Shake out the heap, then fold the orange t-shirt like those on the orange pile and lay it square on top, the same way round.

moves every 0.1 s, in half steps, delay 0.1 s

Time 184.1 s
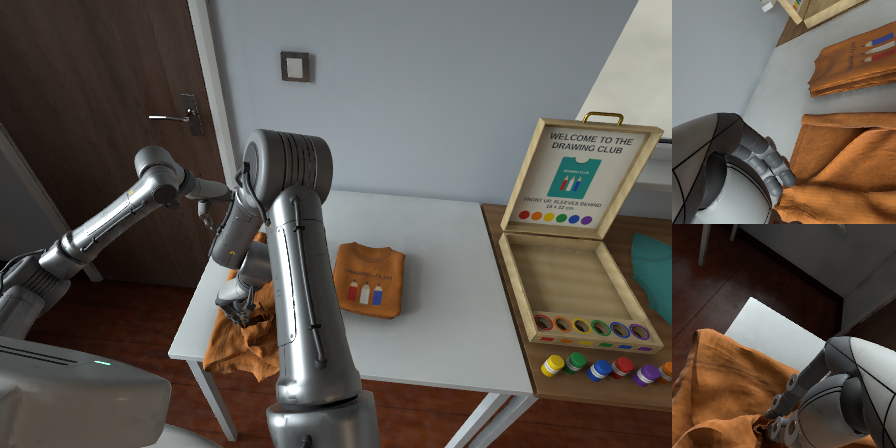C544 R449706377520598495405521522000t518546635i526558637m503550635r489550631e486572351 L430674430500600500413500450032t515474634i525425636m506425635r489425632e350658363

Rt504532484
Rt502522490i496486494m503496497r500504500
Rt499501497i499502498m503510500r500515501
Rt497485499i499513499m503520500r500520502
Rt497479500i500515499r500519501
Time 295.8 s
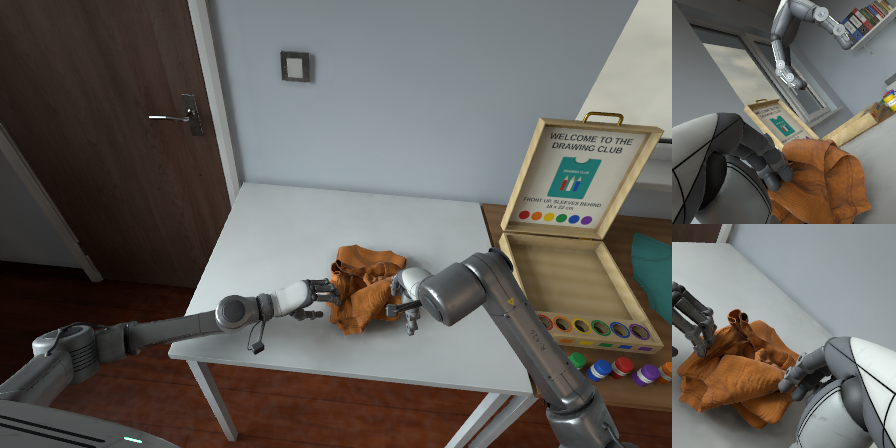C544 R542669364500600500491500600081t511502634i525599635m506600636r489600631e602652283 L501700383568570523434571478044t514480634i525419635m506419635r489418631e371686338

L519506499
L521510500498504499500
L515506502
hold
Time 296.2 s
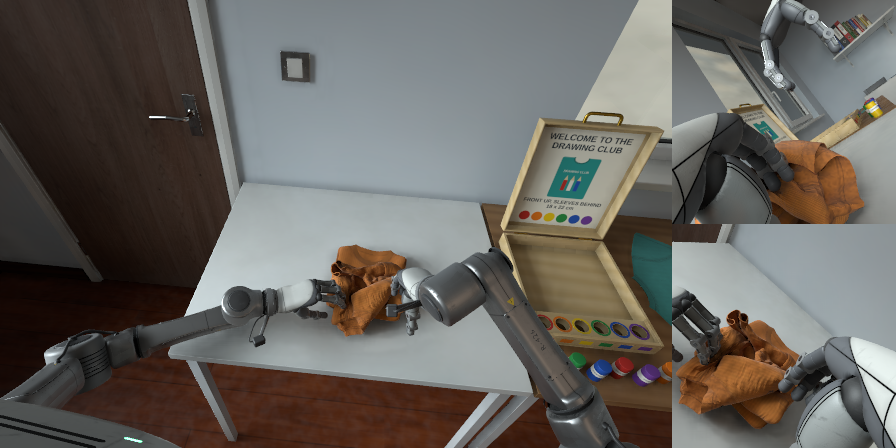C544 R542669364500600500491500600081t511502634i525599635m506600636r489600631e602652283 L505703384569571517432571481044t514480634i525419635m506419635r489418631e376689337

hold
hold
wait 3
L502500497502498501500t500497501i500503500m500504500r500504500
L508502495t501496501i500505500m500505500r500505500
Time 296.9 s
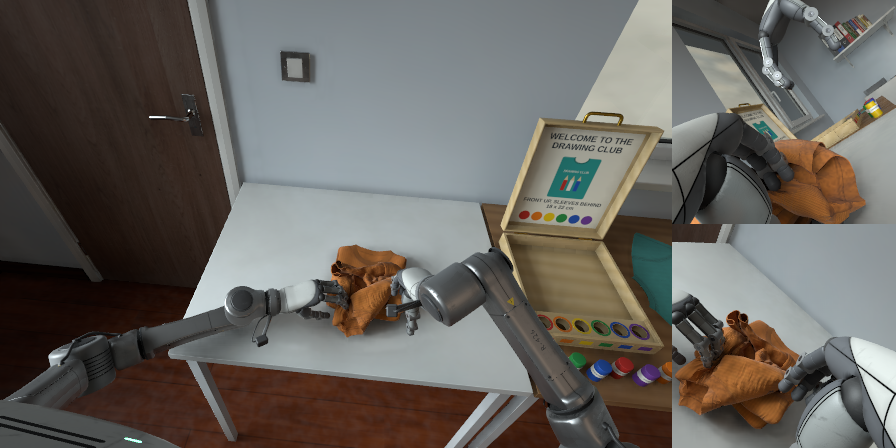C544 R542669364500600500491500600081t511502634i525599635m506600636r489600631e602652283 L506703384569571517432571481044t514480634i525419635m506419635r489418631e376689337

L510502494t501496500m500505500r500505500
L512502495t501495500i500505500m500505500r500505500
L508500495t501495500i500505500m500505500r500505500
L505498496i500505500m500505500r500505500
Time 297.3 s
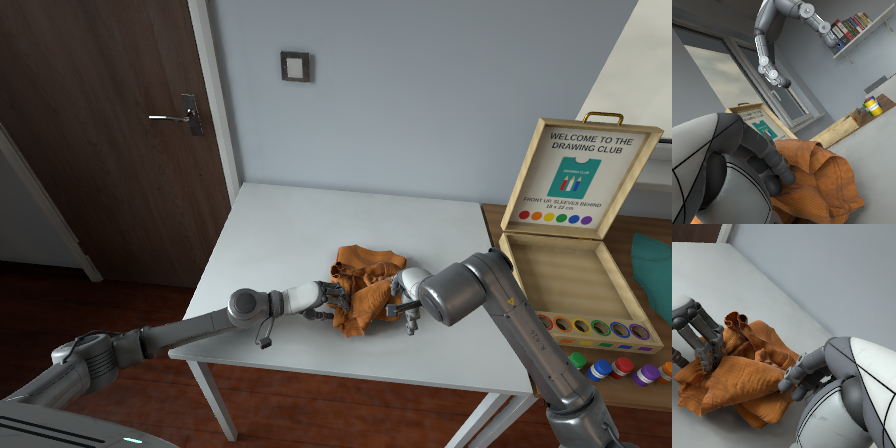C544 R542669364500600500491500600081t511502634i525599635m506600636r489600631e602652283 L508703383568571519432571481035t514475634i525424635m506425635r489424631e378689337

L503496495t501496500i500505500m500505500r500505500
L503496495t501495500i500505500m500506500r500505500
L500496496i500505500m500506500r500505500
L498496496t501496500i500505500m500506500r500505500
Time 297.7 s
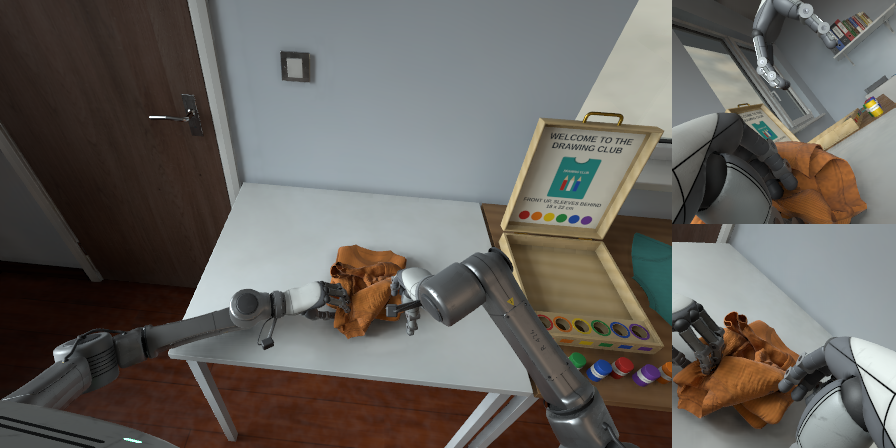C544 R542669364500600500491500600081t511502634i525599635m506600636r489600631e602652283 L509703383568571519432571481023t515470634i525431635m506430636r489429631e378688338

L496496495t501496500i500505500m500506499r500506500
L496494495500500500500t501496500i500505500m500507499r500506500
L497494498t501496500i500505500m500507499r500507499
L497494498t501496500i500505500m500506500r500507499
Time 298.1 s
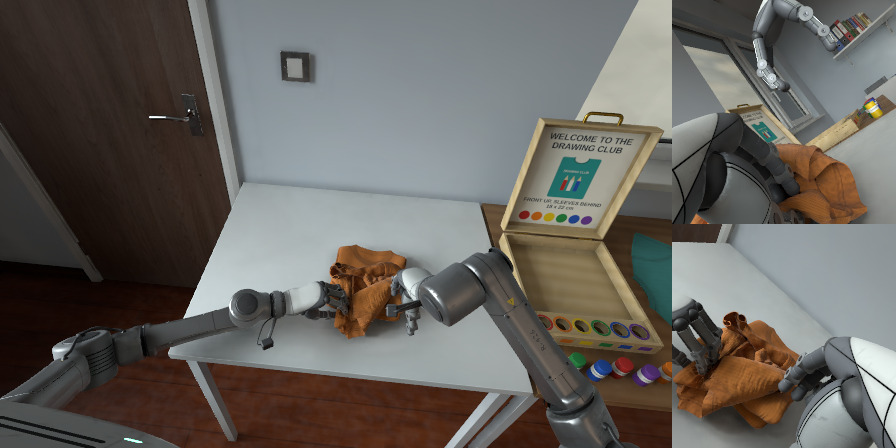C544 R542669363500600500491500600081t511502634i525599635m506600636r489600631e602652283 L509702382568571519432571482011t516464634i525437636m506437636r489435632e377687339

L497494498t501496500i500506500m500506500r500507499
L498494496t501495500i500506500m500506499r500506500
Lt501495500i500506499m500507499r500506500
Lt501494500i500507499m500507499r500506499
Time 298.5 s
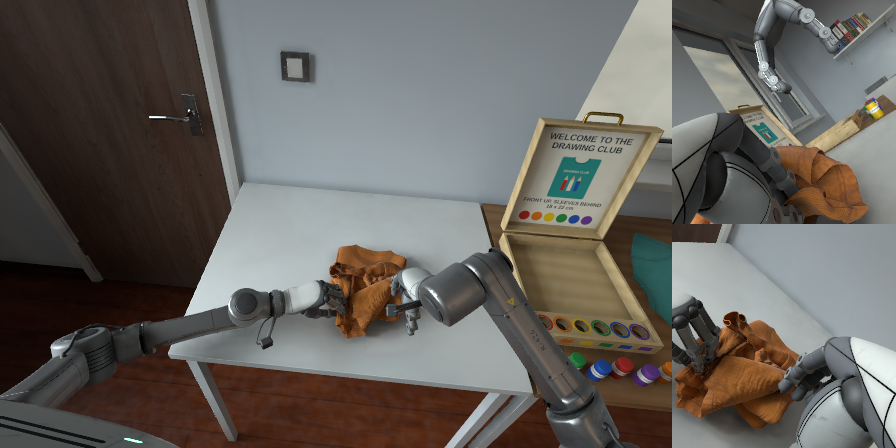C544 R542669364500600500491500600081t511502634i525599635m506600636r489600631e602652283 L509701382568571519432571482003t516462635i525443636m507442636r489441632e377685340

L498498499m500507499r500507499
Lt502484495i498509497m499506497
Lt504471489i495515494m499510495
Lt505461483i494520491m498513493
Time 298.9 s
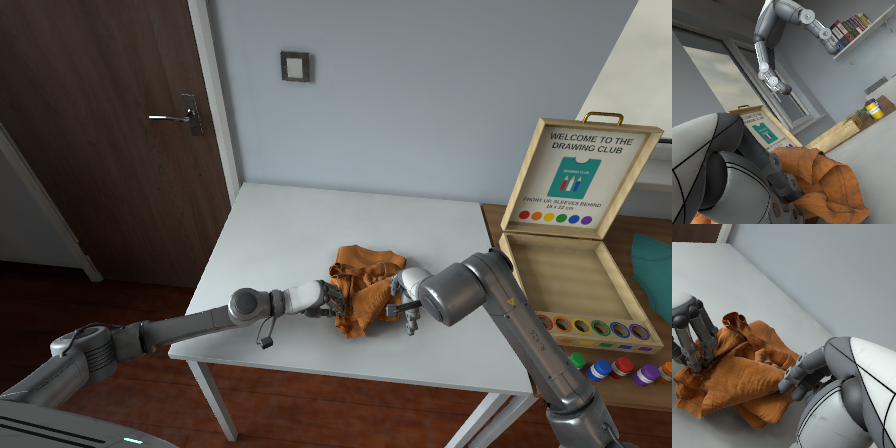C544 R542669363500600500491500600081t511502634i525599635m506600636r489600631e602652283 L509701382568571519432571482001t516462636i526446636m507444637r488446633e377685340

Lt505462483
L498500499500500500500t505462483
Lt505462483
Lt505462483
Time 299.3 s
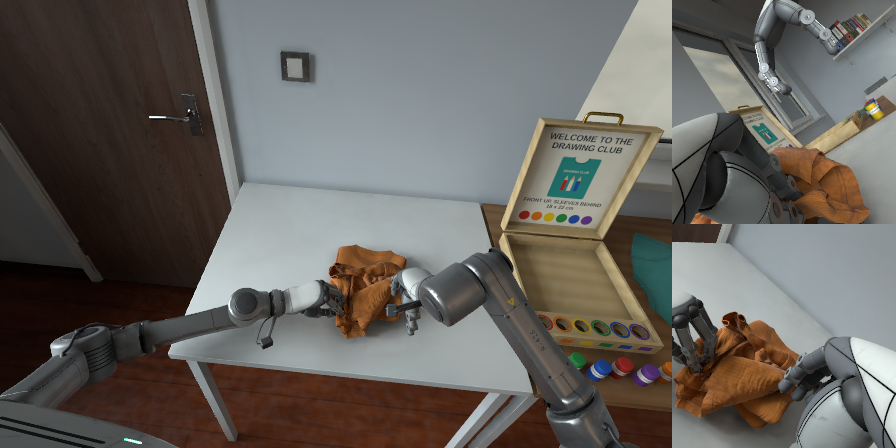C544 R542669363500600500491500600081t511502634i525599635m506600636r489600631e602652283 L509700382568571519432571482000t516461636i525446635m503445637r488447632e377685340

Lt505462483
L497500498t505462483
Lt505462483
Lt505462483
R499496497 L498494499t505462483
L497486498t505462483
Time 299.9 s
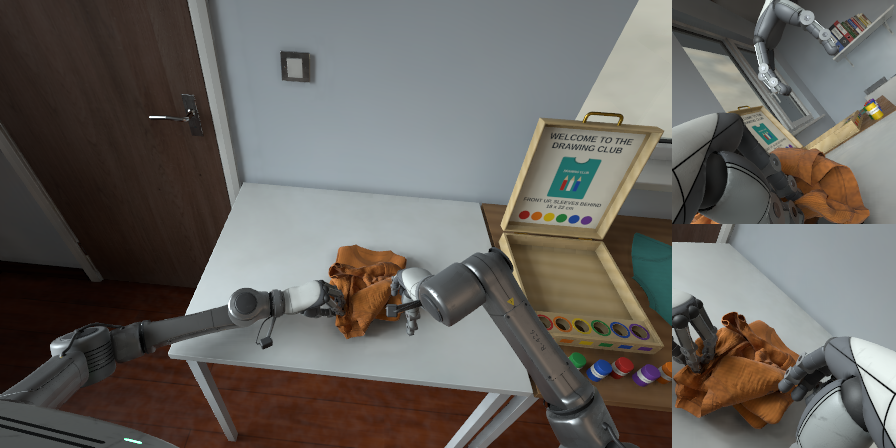C544 R542669363500600500491500600081t511502634i525599635m506600636r489600631e602652283 L509700382568571519432571482000t516461636i525446635m503445637r488447632e376685340

R500496496500498500500 L495474497t505462483
R501494494502496501500 L493462496t505462483
R505492491503496499500 L492454493497498498500t505462483
R506492490503496499500 L491452495493496496500t505462483
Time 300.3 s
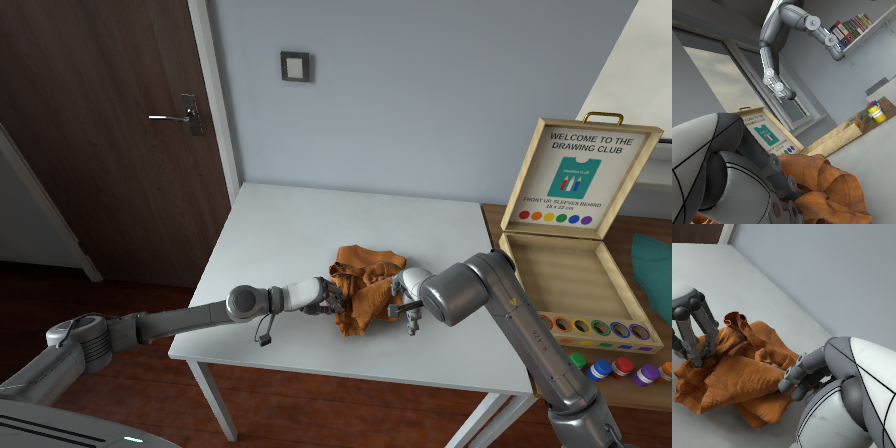C544 R543668363499600501489499599081t511502634i525599635m506600636r489600631e603651281 L508695382568571519432571481000t516461636i525446636m503446637r488449631e373676347

R505492491504496500500 L490456494491492495500t505462483
R504492493503496502500 L490462494489488496500t505462483
R505492491502496501500 L490466497487486495500t505462483e489426535
R505492491502496501500 L490470497487486495500t505462483e494440526
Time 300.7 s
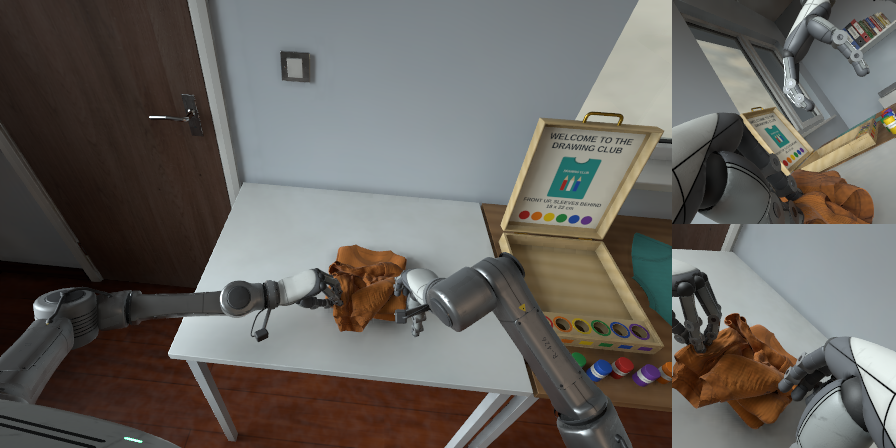C544 R544667362499600503487497599081t511502634i525599635m506600636r489600631e604651278 L506688381569570519435571474000t516461636i525446636m503446637r488449631e370665352

R507492492504496500500 L489472496488488493500t505462483e494456518
R505492491504496500500 L489474496488488493500t505462483e495464513
R505492491503496499500 L488476497487486495500t505462483e497472510
R505492491502494501500 L489476498487486495500t505462483e498476508
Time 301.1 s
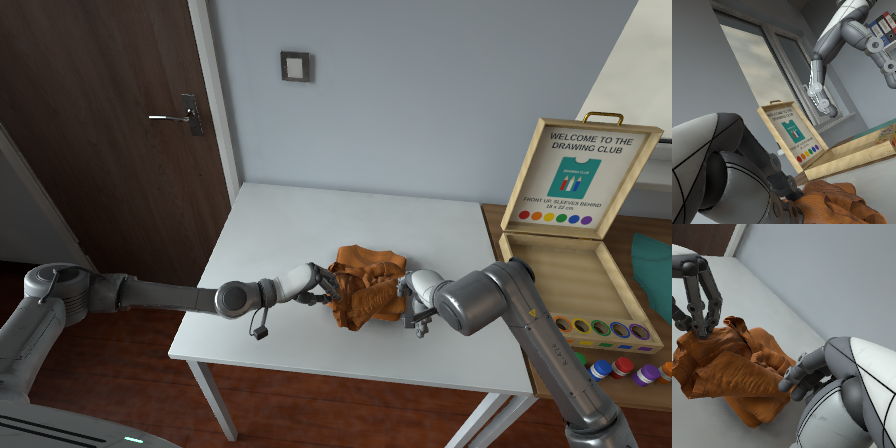C544 R546666360498600505484494598081t511502634i525599635m506600636r489600631e605650274 L504681381571568519442571459000t516461636i525446636m503446637r488449631e368652357

R505494491502496501500 L490478497489486496500t505462483e499480506
R505492491503496499500 L490478497490486494500t505462483e500484504
R505490491503496499500e501506491 L488478497488486493500t505462483
R505492491503496502500 L487476499488486493500t505462483
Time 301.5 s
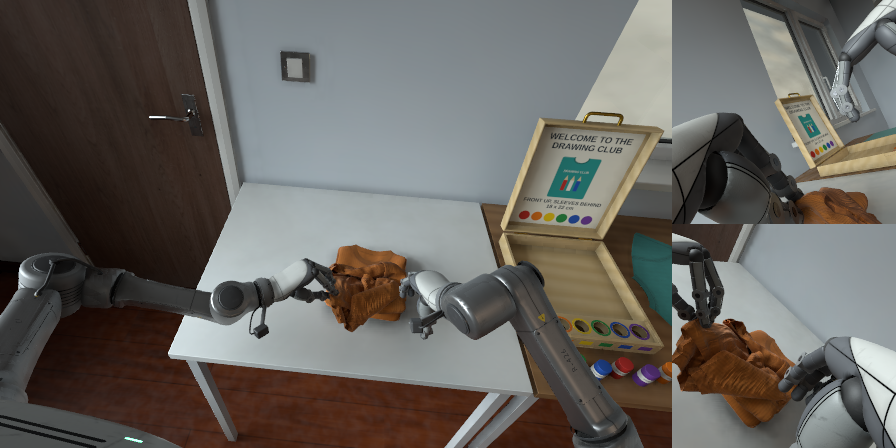C544 R547664359498600507480493598081t511502634i525599635m506600636r489600631e605650271 L503677381571567520450569448000t516461636i525446636m503446636r488449631e367648358

R506494494503496502500 L488476497487486495500t505462483
R506492494503496499500 L490476497487486495500t505462483
R505492491503496499500 L489476498487486495500t505462483
R505492491503496499500 L488474500488486493500t505462483
